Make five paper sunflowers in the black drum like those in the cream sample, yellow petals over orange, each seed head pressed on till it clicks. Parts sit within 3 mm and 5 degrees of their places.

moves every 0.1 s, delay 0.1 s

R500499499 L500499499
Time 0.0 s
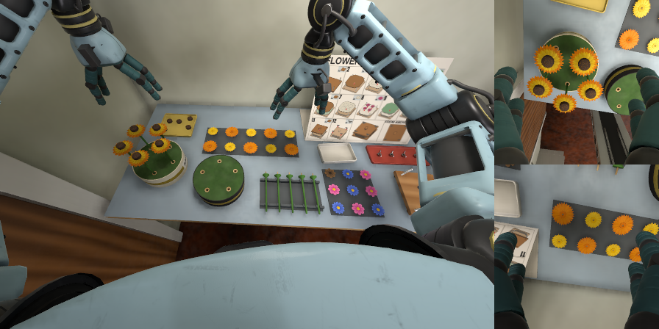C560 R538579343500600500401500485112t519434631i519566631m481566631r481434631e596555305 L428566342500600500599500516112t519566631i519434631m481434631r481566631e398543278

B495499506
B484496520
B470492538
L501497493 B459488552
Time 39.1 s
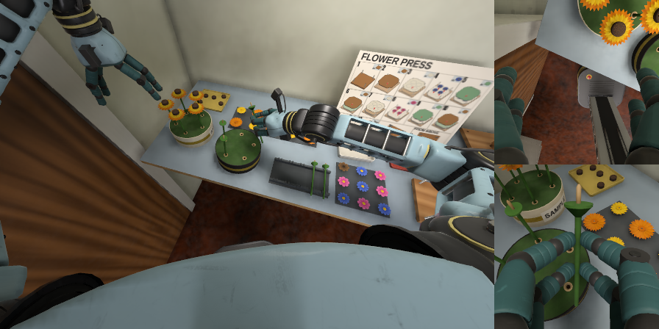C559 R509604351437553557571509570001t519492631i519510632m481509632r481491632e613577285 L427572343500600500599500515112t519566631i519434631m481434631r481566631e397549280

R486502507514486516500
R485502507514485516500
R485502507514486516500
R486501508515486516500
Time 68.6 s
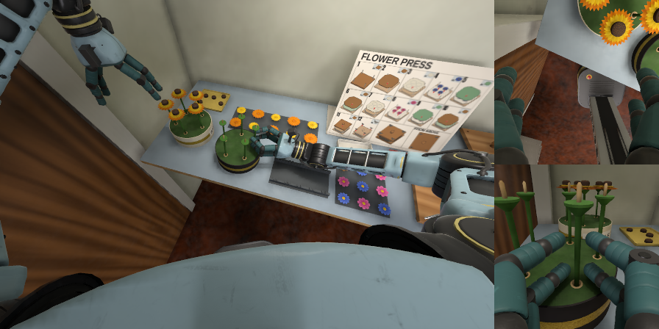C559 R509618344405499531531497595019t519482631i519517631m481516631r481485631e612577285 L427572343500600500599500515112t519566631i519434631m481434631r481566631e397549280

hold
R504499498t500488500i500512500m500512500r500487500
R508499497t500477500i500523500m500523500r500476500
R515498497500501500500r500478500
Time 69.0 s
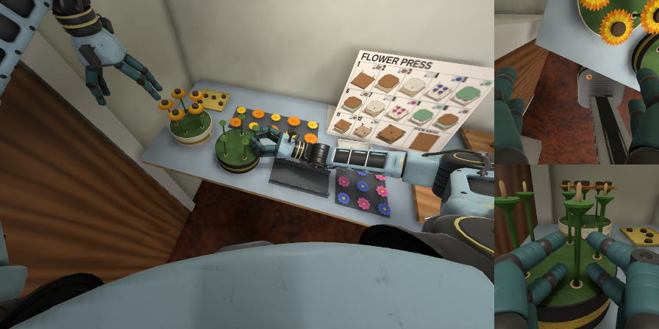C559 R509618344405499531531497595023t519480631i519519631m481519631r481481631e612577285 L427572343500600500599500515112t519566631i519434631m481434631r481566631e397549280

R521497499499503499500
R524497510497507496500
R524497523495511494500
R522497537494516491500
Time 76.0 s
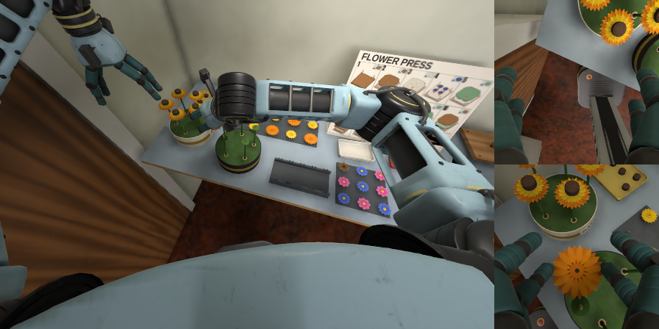C559 R476592343460572556581500558066t519459631i519541631m481534632r481467631e573564313 L427572343500600500599500515112t519566631i519434631m481434631r481566631e397549280

R517501480
R518502479
R515504482500499500500
R511506487
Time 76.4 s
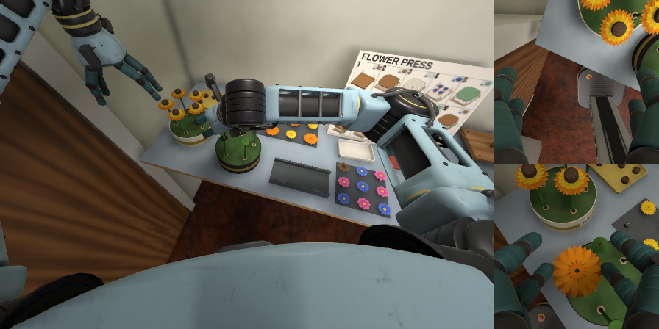C559 R482588336461573556582500557066t519459631i519541631m481534632r481467631e579560309 L430568342500600500599500514112t519566631i519434631m481434631r481566631e399545279

R506507492
R503508495
R501508498
R501508499
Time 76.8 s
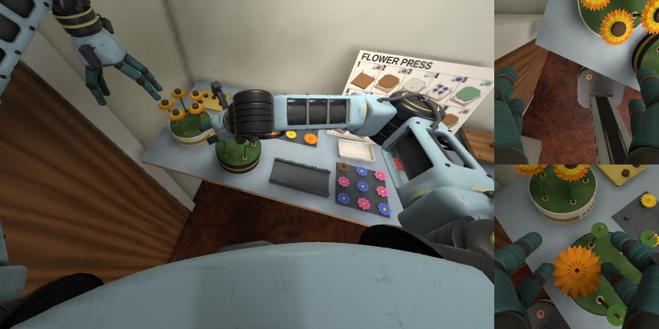C559 R482595335459573556581500559066t519459631i519541631m481534632r481467631e580565312 L427572343500600500599500515112t519566631i519434631m481434631r481566631e397549280

R500508499
R499508498
R498508498
R498507499
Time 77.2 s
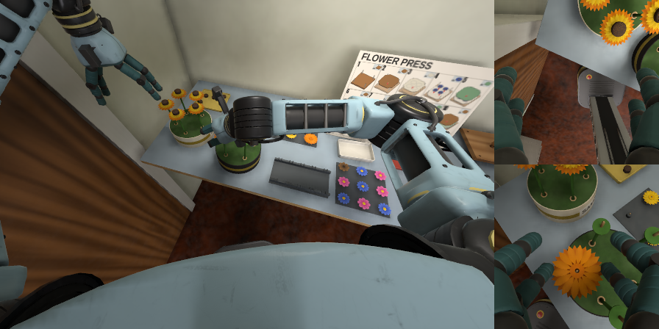C559 R482597335460573555581500559066t519459631i519541631m481534632r481467631e580567311 L427572343500600500599500515112t519566631i519434631m481434631r481566631e397549280

R498505499
hold
hold
hold
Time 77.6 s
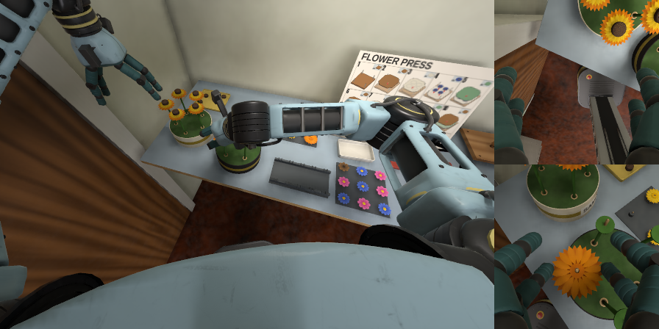C559 R481599335460573555581500559066t519459631i519541631m481534632r481467631e579568311 L427572343500600500599500515112t519566631i519434631m481434631r481566631e397549280

Rm500507500r500492500
Rm500510500r500490500
R501499499m500510500r500490500
Rr500492500
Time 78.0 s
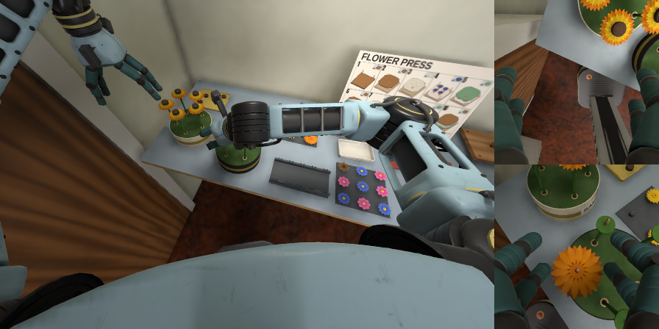C559 R481599335460573555581500559066t519459631i519541631m481540632r481461632e579568311 L427572343500600500599500515112t519566631i519434631m481434631r481566631e397549280

Rm500501500r500498500
Rr500501500
Rm500498499
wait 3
R501495499t500504500i500496500m500495500r500504500
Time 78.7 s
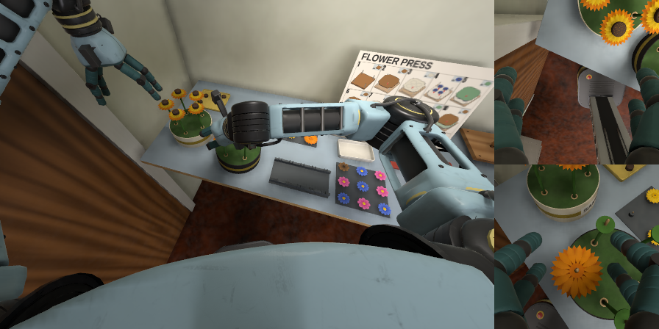C559 R481599335460573555581500559066t519459631i519541631m481542631r481458632e579568311 L427572343500600500599500515112t519566631i519434631m481434631r481566631e397549280

R501491499
R505483501499500499500m500496500
R512479504498501498500t500503500i500496500m500496500r500504500
R527480511495501497500t500508500i500489499m500489499r500511499
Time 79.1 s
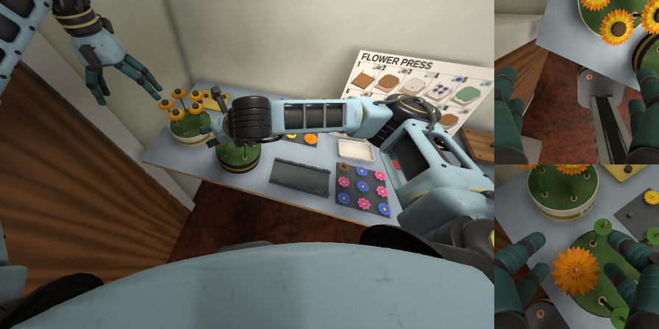C559 R482596335460573555581500559059t519462631i519537631m481538631r481461632e579567311 L427572343500600500599500515112t519566631i519434631m481434631r481566631e397549280

R543485517492502495500t500500501i500500499m500500501r500501499
R557491523490502493500t500498500i500502500m500502500
R564495526488502492500t500496500r500496500
R568497528487502491500
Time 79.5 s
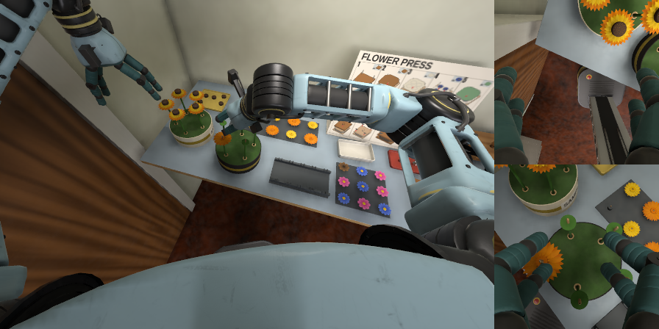C559 R498588338466580550583500556055t519464631i519535631m481535631r481464631e590558306 L430568342500600500599500514112t519566631i519434631m481434631r481566631e399545279

R569498529487502491500
R568503530488502491500
R566509530490501492500
R562519532492499494500
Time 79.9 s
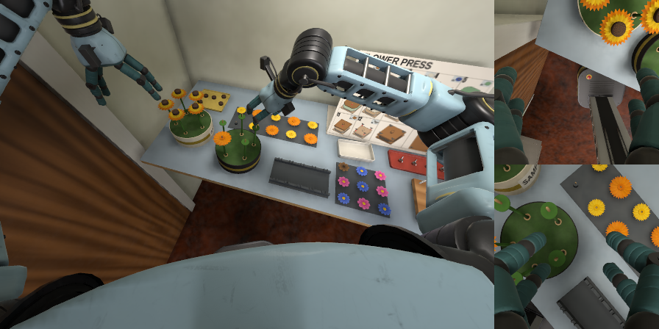C559 R517592350474589538583500556057t519463631i519536631m481537631r481463631e600560303 L427572343500600500599500515112t519566631i519434631m481434631r481566631e397549280

R559527533494497496500
R557534533496495497500
R557536534497494497500
R556538534498494497500
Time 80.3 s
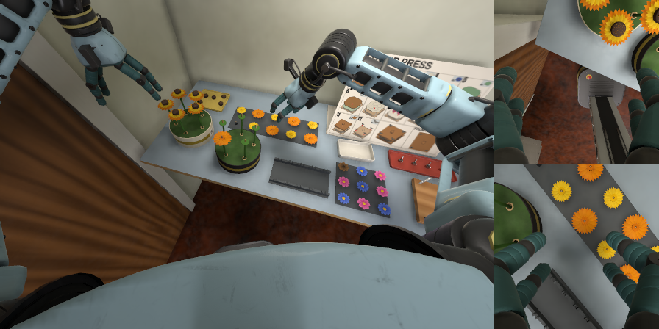C559 R535601361477592531581501559057t519463631i519536631m481537631r481463631e607561297 L427572343500600500599500515112t519566631i519434631m481434631r481566631e397549280

R556538534498495497500
R555538534498495497500
R555538533498495497500
R553537533498494497500
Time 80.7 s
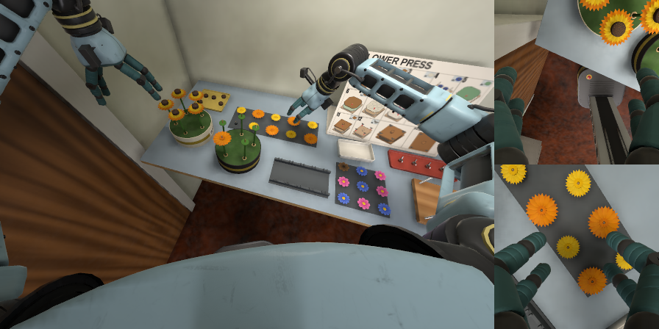C559 R553613372477594526577501564057t519463631i519536631m481537631r481463631e609564294 L427572343500600500599500515112t519566631i519434631m481434631r481566631e397549280

R550535531498495497500
R541528525499496497500
R530521517499497498500
R517511510
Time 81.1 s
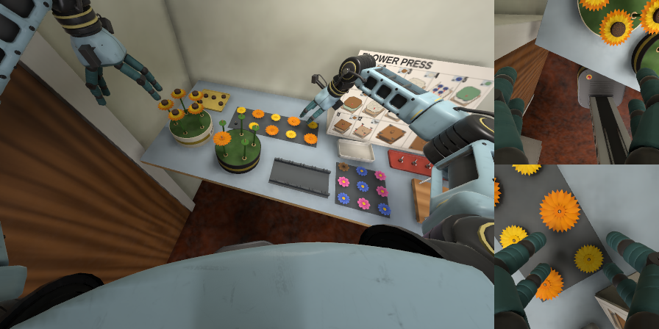C559 R568624382478595522573501568057t519463631i519536631m481537631r481463631e606567296 L427572343500600500599500515112t519566631i519434631m481434631r481566631e397549279

hold
R502501501
hold
hold
hold
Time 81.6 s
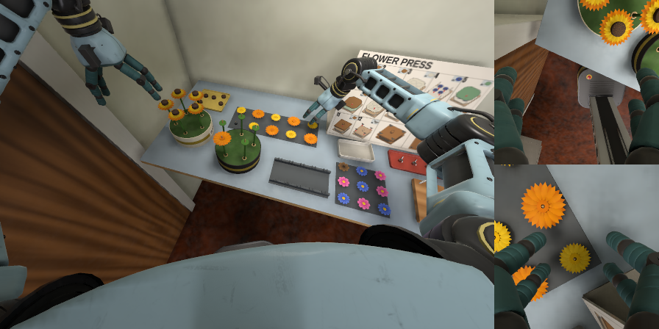C559 R571626384479595522572500569057t519463631i519536631m481537631r481463631e604568298 L427572343500600500599500515112t519566631i519434631m481434631r481566631e397549280

hold
R499505498
R498511498
R498517498
R498520498501500499500
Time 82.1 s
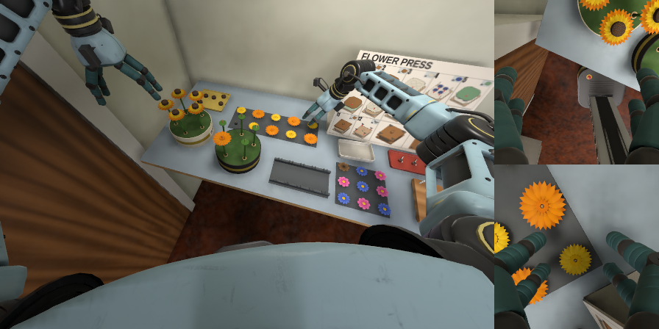C559 R571628383479595522572500569057t519463631i519536631m481537631r481463631e604568298 L427572343500600500599500515112t519566631i519434631m481434631r481566631e397549280

R498518498
R499515498
R499511498
R499507499500500500500
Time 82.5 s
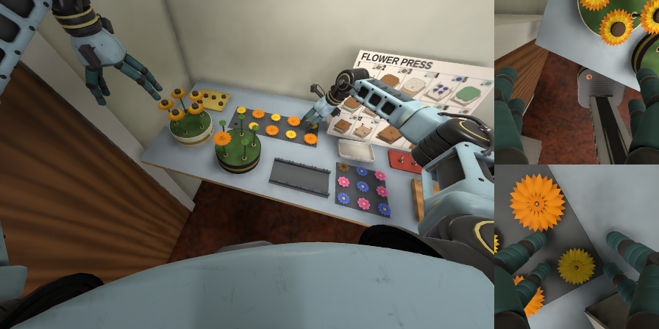C559 R571634383480595522572499569057t519463631i519536631m481537631r481463631e603570298 L427572343500600500599500515112t519566631i519434631m481434631r481566631e397549280

R499503499
hold
R500500499
hold
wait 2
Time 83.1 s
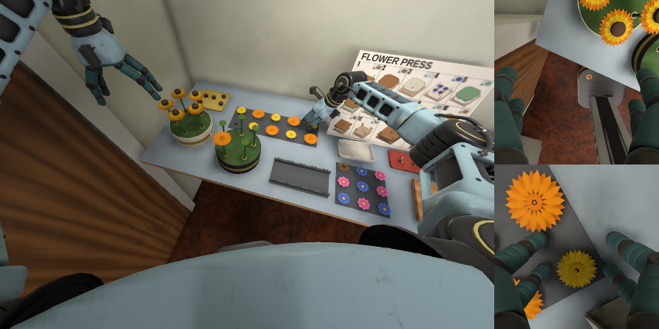C559 R571636383479595522572499569057t519463631i519536631m481537631r481463631e603571298 L427572343500600500599500515112t519566631i519434631m481434631r481566631e397549280

Rm500492500r500508500
hold
hold
Rm500493500r500507500
Rm500493500r500507500
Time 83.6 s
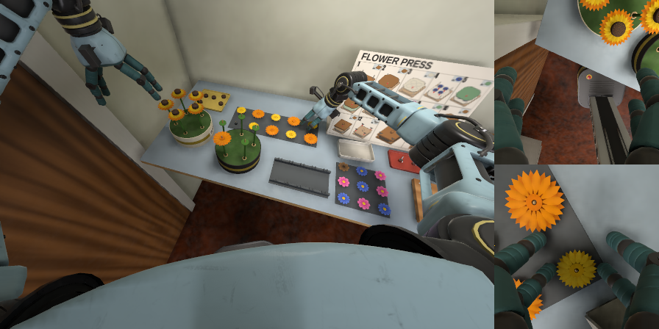C559 R571636383479595522572499569057t519463631i519536631m481530631r481470631e603571298 L427572343500600500599500515112t519566631i519434631m481434631r481566631e397549280

Rm500493500r500507500
Rm500493500r500507500
Rr500507500
Rm500493499r500507499
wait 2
R499496499
R499491499
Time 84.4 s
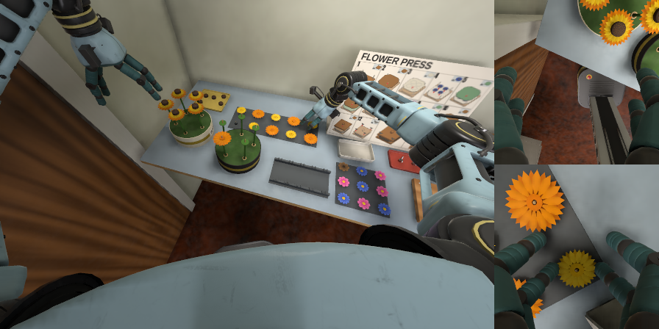C559 R571636383480595522572499569057t519463631i519536631m481527632r481473632e603571298 L427572343500600500599500515112t519566631i519434631m481434631r481566631e397549280

R498483498e502491501
R494476496
R483470491500502500500
R470465486500503500500
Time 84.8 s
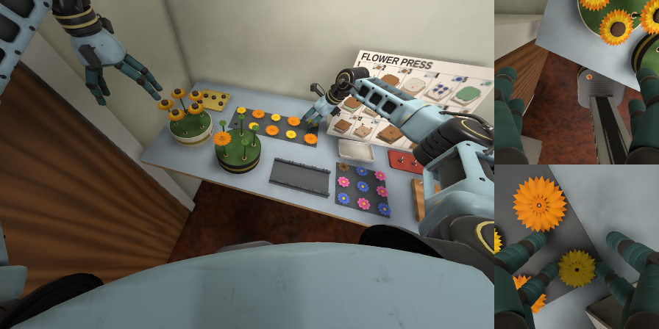C559 R570632383479595522572499569057t519463631i519536631m481527632r481473632e604569297 L427572343500600500599500515112t519566631i519434631m481434631r481566631e397549279

R456461481500504500500
R447459477499504500500
R443458475499505501500
R441458474499505501500
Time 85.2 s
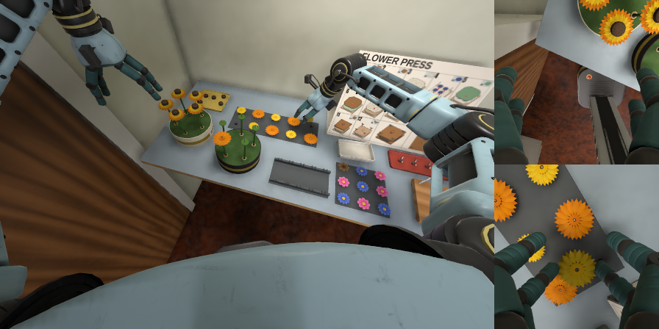C559 R559620378481595523575499566057t519463631i519536631m481527632r481473632e605565297 L427572343500600500599500515112t519566631i519434631m481434631r481566631e397549280

R440457473500505501500
R440457473500505500500
R439458473499505500500
R438461473499505500500
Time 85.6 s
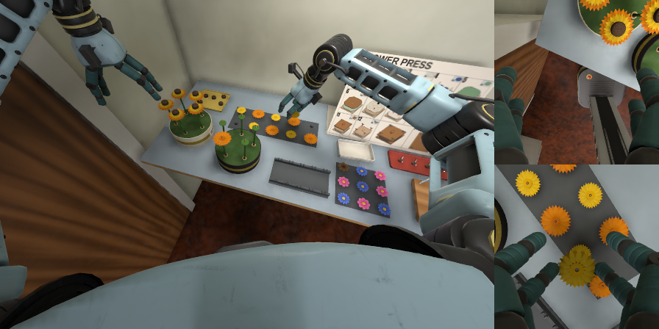C559 R540607370481595525579499562057t519463631i519536631m481527632r481473632e602562300 L427572343500600500599500515112t519566631i519434631m481434631r481566631e397549280

R437468473499505500500
R434477473500504501500
R432485473500504501500
R430491472500504501500
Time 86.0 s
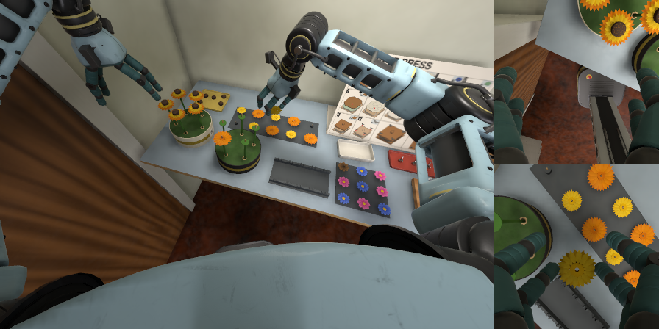C559 R520596362483595525582500557057t519463631i519536631m481527632r481473632e593559307 L427572343500600500599500515112t519566631i519434631m481434631r481566631e397549280

R429495472500504500500
R429497472500503500500
R429497472500503500500
R432497473500503501500
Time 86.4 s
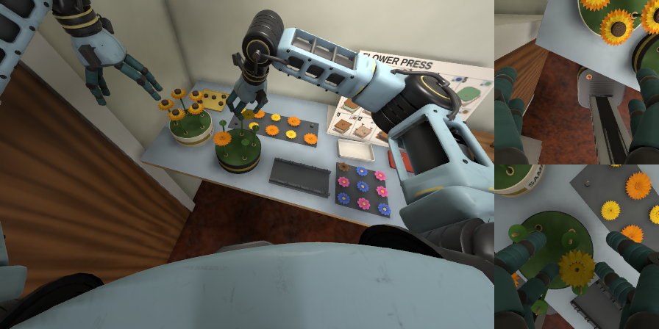C559 R498594354484595525584500554057t519463631i519536631m481527632r481473632e577557313 L427572343500600500599500515112t519566631i519434631m481434631r481566631e397549280

R444498477500503501500
R458498482
R476498489
R489499494
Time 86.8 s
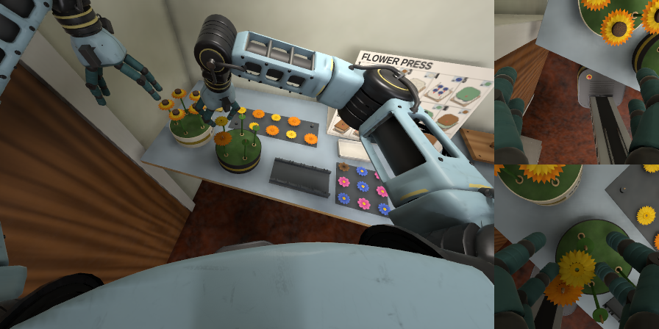C559 R481590344485596526587500550057t519463631i519536631m481527632r481473632e563552312 L430568342500600500599500514112t519566631i519434631m481434631r481566631e399545279

hold
hold
hold
hold
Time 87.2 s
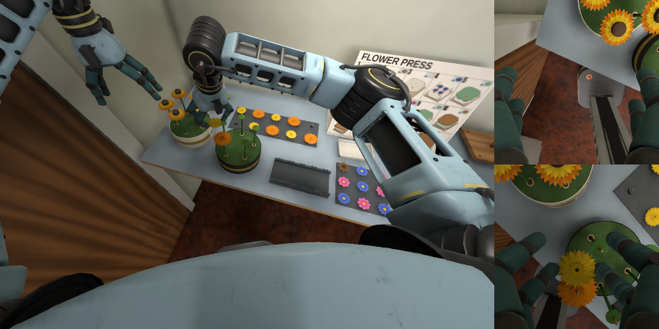C559 R478589343485595526587500550057t519463631i519536631m481527632r481473632e560552312 L430568342500600500599500514112t519566631i519434631m481434631r481566631e399545279

R506499491
R511500483501500500500
R515501477
R515503476
R512504480
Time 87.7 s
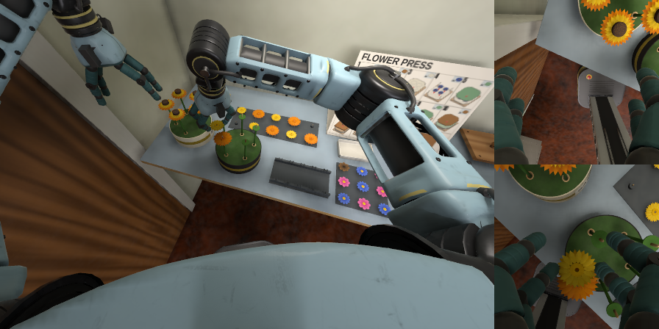C559 R480589339485595527587500550057t519463631i519536631m481527632r481473632e563552312 L430568342500600500599500514112t519566631i519434631m481434631r481566631e399545279

R509506486
R506507492
R503507495
R502507497
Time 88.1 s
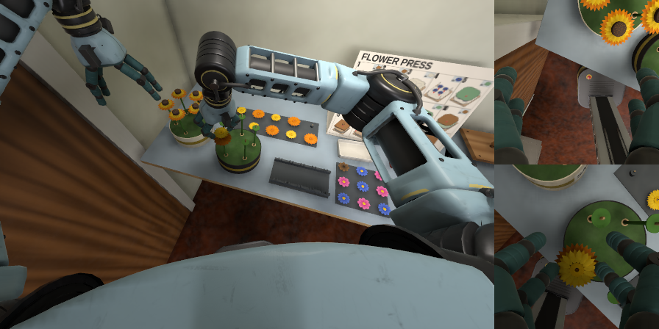C559 R481595336484595527586500551057t519463631i519536631m481527632r481473632e564557315 L427572343500600500599500515112t519566631i519434631m481434631r481566631e397549280

R501506498
R501505499
R501504499
hold
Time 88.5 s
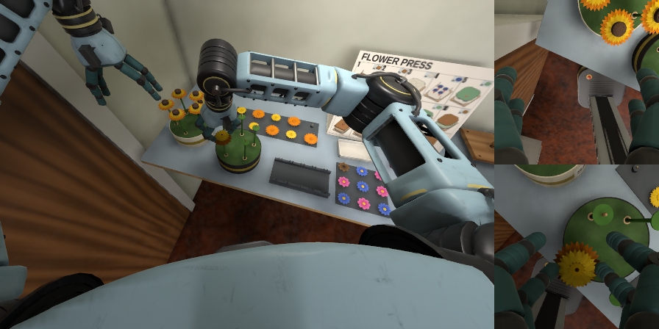C559 R483593334485595527587500550057t519463631i519536631m481527632r481473632e567554312 L430568342500600500599500514112t519566631i519434631m481434631r481566631e399545279

hold
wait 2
R501500500
Rm500509500r500491500
Rm500510501r500490501
